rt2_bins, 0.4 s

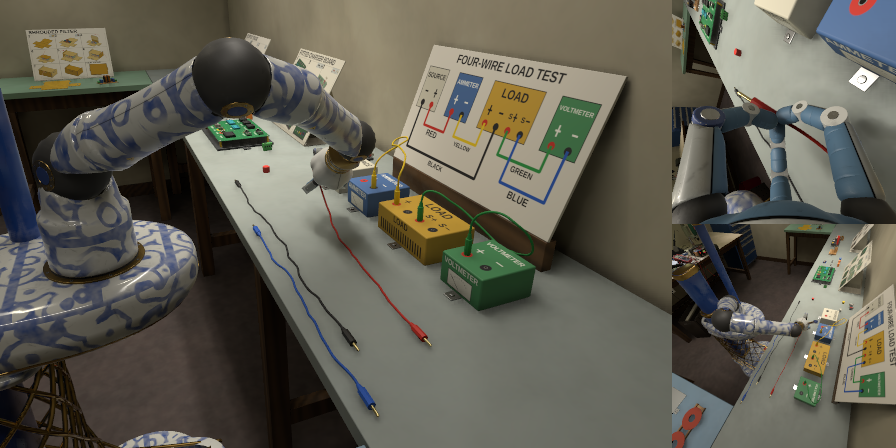R 529 140 74, 2 80 -61, -2 -61 -80, 7, tips 0 -16 127, 8 -5 134, -7 -5 134. Base. Camera 137 -855 474, 36 83 -43, 92 -40 0

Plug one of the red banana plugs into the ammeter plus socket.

0 129 128 131 129 127 128 221 128 130 128 128 128 128 128 128 128 128 128 128
